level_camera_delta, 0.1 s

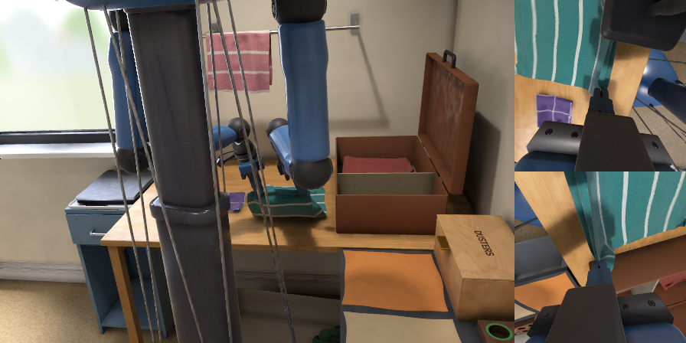R 99 613 1303, 29 95 11, 16 -16 97, 3. L -43 612 1327, 21 97 12, -16 16 -97, 2. Base. Camera 1516, -3 38 92, 100 8 0

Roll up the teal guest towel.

R498516484494500501502 L497516484494500501502 B500500500
